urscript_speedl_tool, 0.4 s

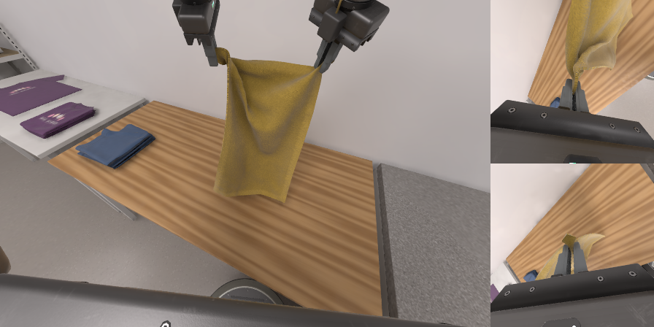R 177 126 419, 4 91 42, 63 30 -72, 7. L -76 122 447, 5 91 42, -10 42 -90, 3. Base. Head 5 48. Camera 780, 0 74 67, 100 0 0

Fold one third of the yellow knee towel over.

speedl(in_tool([0.025, -0.026, -0.074, 0.00, 0.00, 0.00]), a=5) # right
rq_move(237) # right
speedl(in_tool([-0.001, -0.036, -0.074, 0.00, 0.00, 0.00]), a=5) # left
rq_move(255) # left
set_base([0.000, 0.000, 0.000])
set_head([0.00, 0.00])
